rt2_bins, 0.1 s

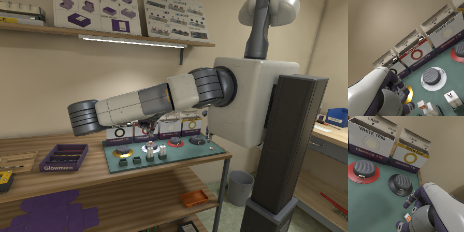R 360 -212 94, 8 12 -99, 81 -58 0, 17, tips 15 24 125, 15 69 126, 6 44 74, -10 40 66, -21 39 59. L 470 127 159, 13 -3 -99, -97 20 -14, 7, tips 15 -31 124, 16 -62 125, 6 -43 74, -10 -40 66, -22 -39 59. Camera -304 657 564, 71 -63 -31, -65 -76 7

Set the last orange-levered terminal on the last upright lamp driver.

0 126 118 126 129 127 107 208 128 128 128 128 128 128 128 128 128 128 128 128 128 128 128 128 128 128 128 128 128 236 128 128 128 128 128 128 128 128 128 128 128 128 128 128 128
